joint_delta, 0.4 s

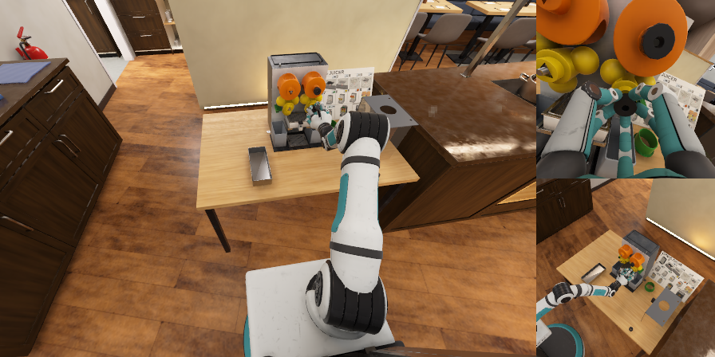R joints 19 56 82 -25 -51 137, 891 -199 235, 100 0 0, 0 -86 -52, 26, tips 0 -22 145, 21 -7 145, 13 16 145, -13 17 145, -20 -7 145. Torso joints 603. Base. Head -9 52. Camera 18 174 823, 61 -9 -78, -15 -99 0

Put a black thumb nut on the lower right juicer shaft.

R500503497499499810485t500522486i470506481m483476481r514473481l530510479 B500500500
